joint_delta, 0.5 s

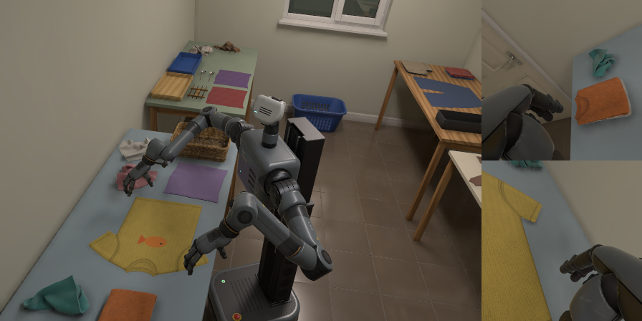R joints 21 79 -36 121 53 -50 36, 553 -284 882, -1 -1 -100, 96 28 -1, 96, tips 17 -13 122, 29 106 123, 6 107 125, -18 107 121. L joints -6 71 42 130 79 -97 25, 433 424 1136, 0 0 -100, -100 0 0, 96, tips 17 13 122, 29 -106 123, 6 -107 125, -18 -107 121. Torso joints 625. Base. Camera 692 1213 2098, -33 -75 -57, -94 34 9

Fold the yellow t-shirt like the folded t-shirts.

R501501500500501500499500t500500500i500500500m500500500r500500500 L552462396498464523510500 T499 B500500500
